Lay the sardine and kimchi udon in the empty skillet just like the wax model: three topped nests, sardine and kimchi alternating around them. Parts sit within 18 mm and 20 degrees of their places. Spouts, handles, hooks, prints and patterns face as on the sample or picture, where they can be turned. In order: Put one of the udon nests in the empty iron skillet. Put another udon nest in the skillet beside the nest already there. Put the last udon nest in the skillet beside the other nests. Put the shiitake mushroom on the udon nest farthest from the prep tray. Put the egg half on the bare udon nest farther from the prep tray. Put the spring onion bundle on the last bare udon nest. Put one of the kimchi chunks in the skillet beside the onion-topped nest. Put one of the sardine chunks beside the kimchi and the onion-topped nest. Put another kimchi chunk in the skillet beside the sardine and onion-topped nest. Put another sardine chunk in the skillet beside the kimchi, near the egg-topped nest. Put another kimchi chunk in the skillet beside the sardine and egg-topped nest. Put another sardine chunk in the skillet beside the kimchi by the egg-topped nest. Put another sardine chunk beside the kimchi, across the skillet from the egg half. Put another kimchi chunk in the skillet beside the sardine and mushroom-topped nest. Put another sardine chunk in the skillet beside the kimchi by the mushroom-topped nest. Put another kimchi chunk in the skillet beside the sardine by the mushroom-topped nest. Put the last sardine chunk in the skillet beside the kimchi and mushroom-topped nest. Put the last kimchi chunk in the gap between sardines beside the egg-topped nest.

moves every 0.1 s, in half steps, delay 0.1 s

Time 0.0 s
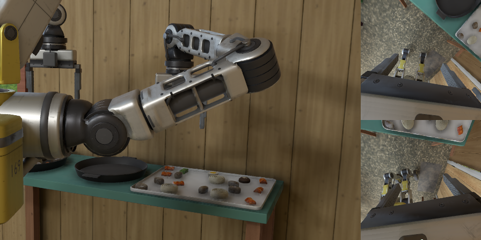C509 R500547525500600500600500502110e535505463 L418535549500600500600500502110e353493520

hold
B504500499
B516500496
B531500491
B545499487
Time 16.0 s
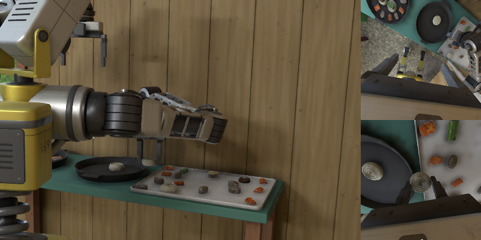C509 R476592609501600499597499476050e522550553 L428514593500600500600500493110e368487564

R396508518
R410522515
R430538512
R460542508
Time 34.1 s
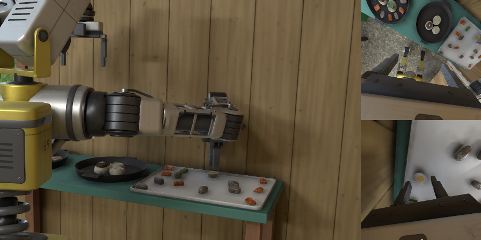C509 R531595614500600500513500401051e532546542 L428514593500600500600500493110e368487564

R500500500
hold
R500500500500504500500
R500498500500514500500
R500494500500526500500
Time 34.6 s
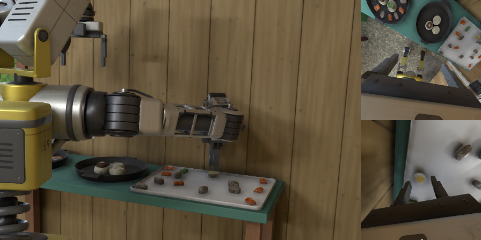C509 R531596614500600500510500401051e532546542 L428514593500600500600500493110e368487564

R500492500500532500500
R500492500500534500500
R500492500500534500500
R500492500500534500500
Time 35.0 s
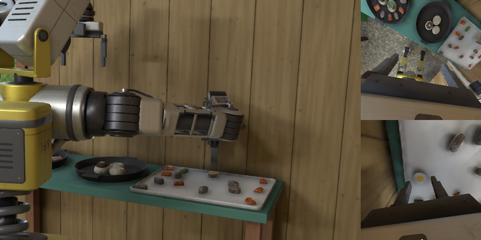C509 R531594614500600500487500401051e532546542 L428514593500600500600500493110e368487564

R500494500500534500500
R500494500500534500500
R500494500500534500500
R498498501500532500500
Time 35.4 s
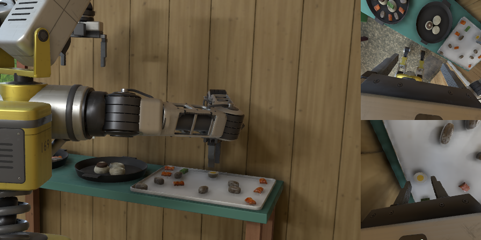C509 R531593614500600500462500407051e532545542 L428514593500600500600500493110e368487564

R500506500500522500500
R500516500500512500500
R500516500
R500512500
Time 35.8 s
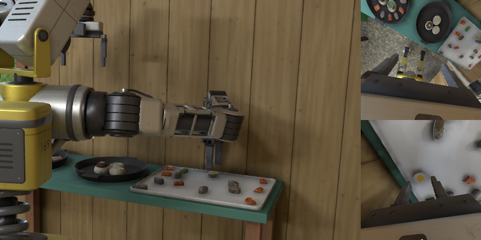C509 R531595614500600500449500414051e532546542 L428514593500600500600500493110e368487564

R500506500
hold
hold
hold
R500506500505514502500
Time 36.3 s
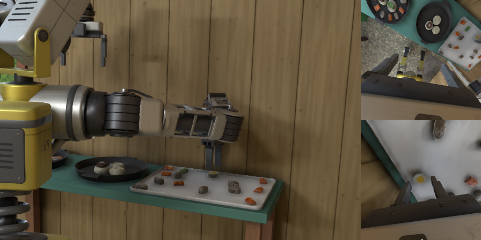C509 R531596614500600500450500414051e532546542 L428514593500600500600500493110e368487564

R499510503511528507500
R498512501513534506500
R498514501515534505500
R500516500512528504500
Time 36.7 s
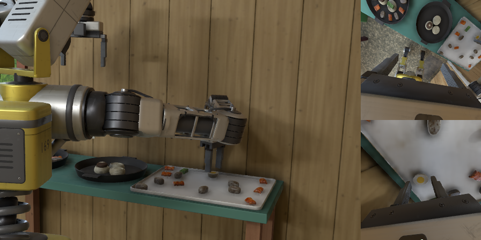C509 R531598614497600508434504425051e534548537 L428514593500600500600500493110e368487564

R500518500508520504497
R500516500504510501496
R500512500
R500508500500500500497
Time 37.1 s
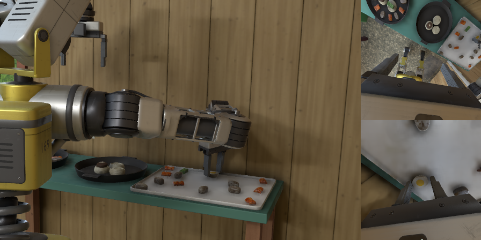C509 R531601615497599514425507434047e535549535 L428514593500600500600500493110e368487564

hold
R500500500500500500497
hold
R500500500500500500497
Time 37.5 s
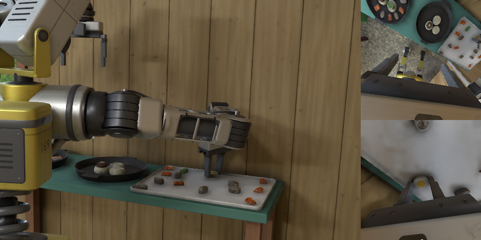C509 R531602615497599514425507434041e535549535 L428514593500600500600500493110e368487564

hold
hold
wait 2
R500486500
R498472501500498500500
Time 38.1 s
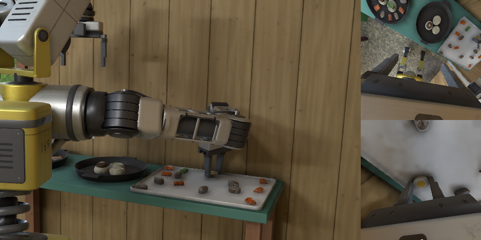C509 R531602614497599514425507434040e535549535 L428514593500600500600500493110e368487564

R492456501500492500500
R484450502500484500500
R472454506500472500500
R460466508498464501500
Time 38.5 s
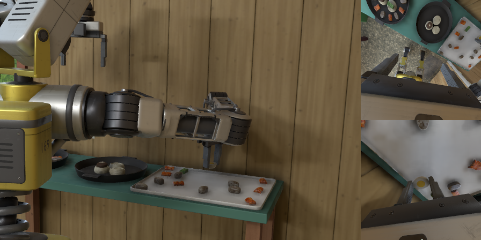C509 R529592615496599514431507428040e535547536 L428514593500600500600500493110e368487564

R450480509498462501500
R448488508498462501500
R446494509498462501500
R446498509499462503500
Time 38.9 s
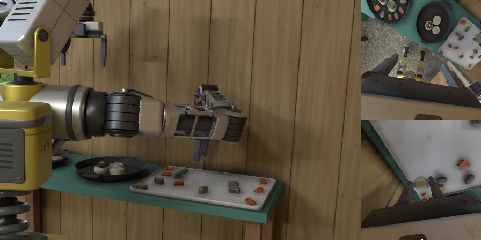C509 R518588617492599510453505412040e533546540 L428514593500600500600500493110e368487564

R446500509499462503500
R446500509500462500500
R446500509500462500500
R446500509498460501500
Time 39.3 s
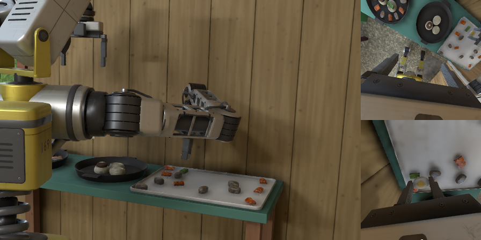C509 R506588619489599507480505402040e530547545 L428514593500600500600500493110e368487564

R446500509498462501500
R446500509498462501500
R446500509498462501500
R446500509500462500500
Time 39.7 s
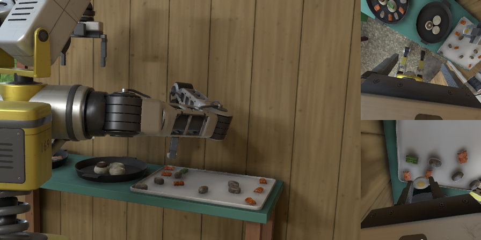C509 R493588621487599501512503401040e523547553 L428514593500600500600500493110e368487564

R446500509500462500500
R446500509499462498500
R446500509497462499500
R446500509498462501500
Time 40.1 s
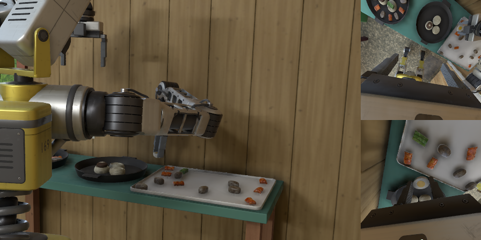C509 R483588622488599498536503407040e518547557 L428514593500600500600500493110e368487564

R446500509500462500500
R446500509500462500500
R446500509499462498500
R446500509499462498500
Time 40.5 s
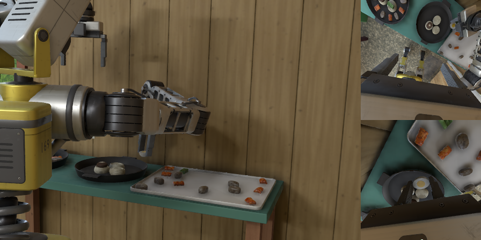C509 R472588624489599494561502421040e511546563 L428514593500600500600500493110e368487564

R444500510500462500500
R446500509500462500500
R446502509499460498500
R446506509499462498500
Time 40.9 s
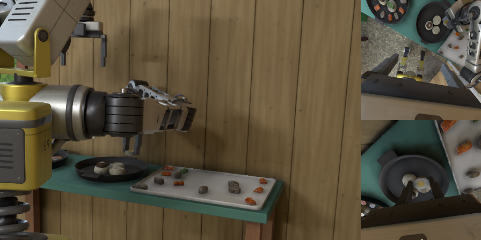C509 R459588626493599490583501445040e498545570 L428514593500600500600500493110e368487564

R448514508499464498500
R456524507500466500500
R472530504500478500500
R490534502
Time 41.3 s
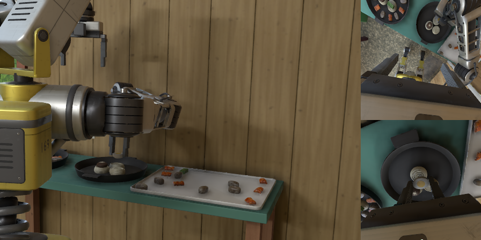C509 R449593628496599488594500465040e489545573 L428514593500600500600500493110e368487564

R498526501
R500516500500500500510
R500508500
hold
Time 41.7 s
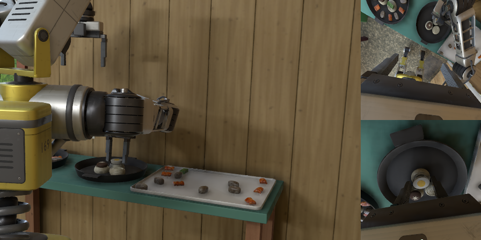C509 R449597628496599488594500466050e489547573 L428514593500600500600500493110e368487564

hold
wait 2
R500488500
R504476501
R523464498502502499500
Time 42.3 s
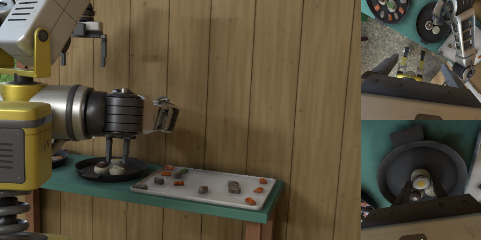C509 R449596628496599488594499466050e489547573 L428514593500600500600500493110e368487564

R545462496502502499480
R573472497504502499500
R593486494506504498500
R604496492506504498500
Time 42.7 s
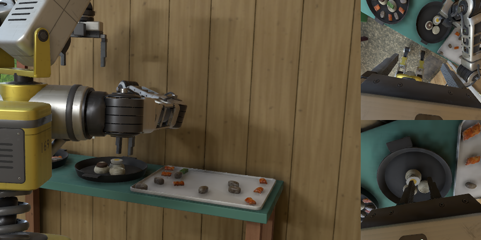C509 R458589627497599490593500464030e496544571 L428514593500600500600500493110e368487564

R606500494506504498500
R604502494506502498500
R604502492506504498500
R604502492505504496500
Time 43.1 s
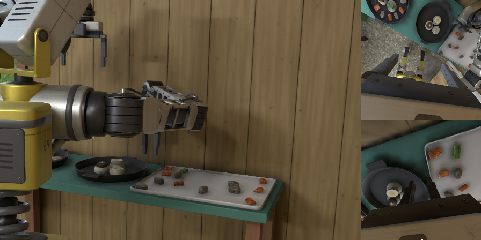C509 R481589626498600495592500462030e511544563 L428514593500600500600500493110e368487564

R602502495505504496500
R592510495506502498500
R573518495504502499500
R542526498
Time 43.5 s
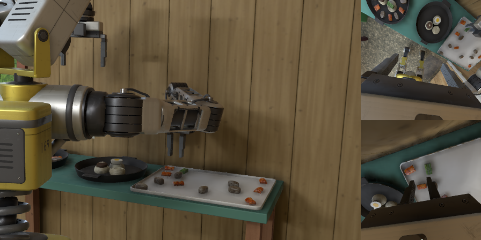C509 R502590625499600499591500460030e520543556 L428514593500600500600500493110e368487564

R515528499
R502522499
R500514500
hold
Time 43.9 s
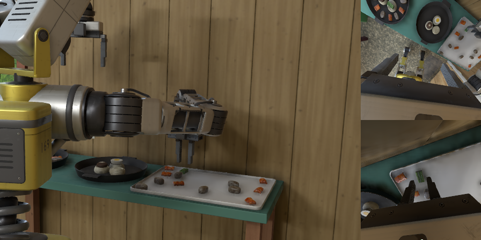C509 R507595624500600499591500459030e522545554 L428514593500600500600500493110e368487564

hold
hold
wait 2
R498510501500498500500
R499522503500496500497
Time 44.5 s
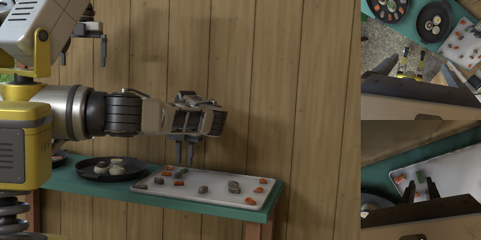C509 R507596624500600499591500459030e522546554 L428514593500600500600500493110e368487564

R501528502
R500526500500498500497
R499520498
R500514500502500499497
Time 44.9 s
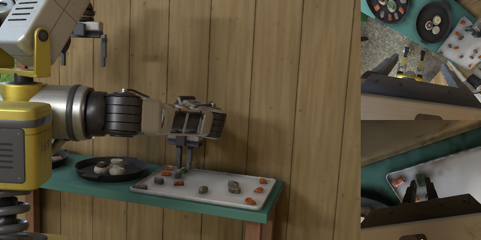C509 R507601624500600499592500461024e522548554 L428514593500600500600500493110e368487564

hold
R500502500500500500497
hold
R500500500500500500497
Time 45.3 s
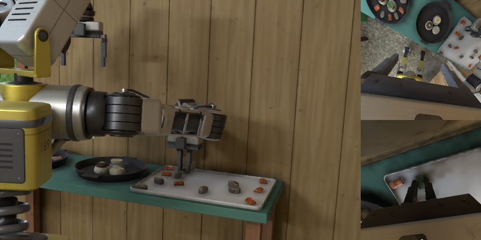C509 R507603624500600500592500461019e522548554 L428514593500600500600500493110e368487564

hold
hold
R500500500500500500496
R500500500500500500508
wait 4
R500488500
R498472501
R493456498500508500500
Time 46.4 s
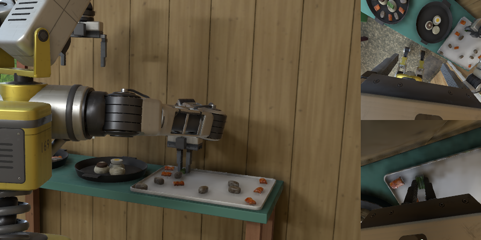C509 R507601624500600500592500461018e522547554 L428514593500600500600500493110e368487564

R486450497500518500500
R473454495500528500500
R461466493498536501500
R454478491498540501500
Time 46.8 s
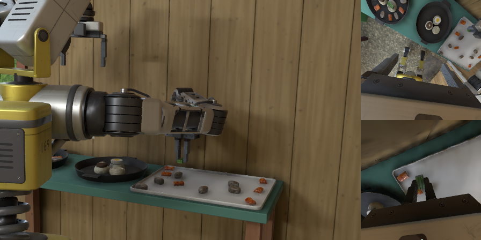C509 R504592624500600500587500450018e522545554 L428514593500600500600500493110e368487564

R452486490500540500500
R448494491500538500500
R447498489500538500500
R447500489500540500500
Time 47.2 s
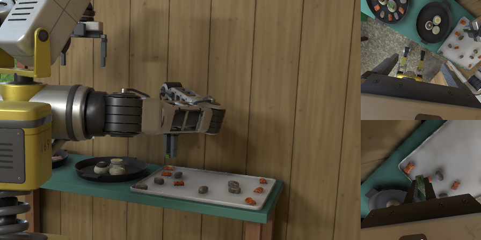C509 R494589622500600500569500428018e520544556 L428514593500600500600500493110e368487564

R450500490501540502500
R448500491501540502500
R448500491500540500500
R447500489500538500500
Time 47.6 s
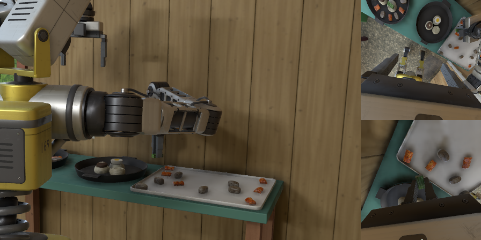C509 R483589620500600500545500411018e518545558 L428514593500600500600500493110e368487564

R447500489500538500500
R450500490498540501500
R450502490498540501500
R447502489500540500500
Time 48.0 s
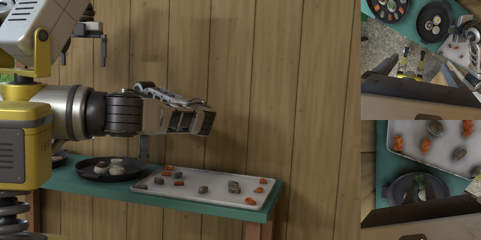C509 R471589617500600500518500402018e514547561 L428514593500600500600500493110e368487564

R447502489502540499500
R448502491501540502500
R450506490501538502500
R452514490500538500500
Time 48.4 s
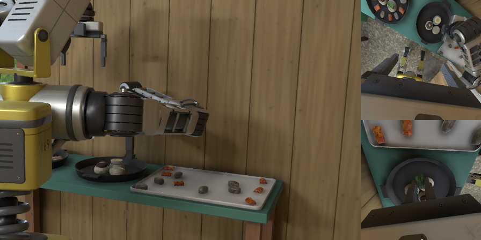C509 R459589615499600500485500401018e508549565 L428514593500600500600500493110e368487564

R459524492500536500500
R473532495500522500500
R489534498500508500500
R498526501
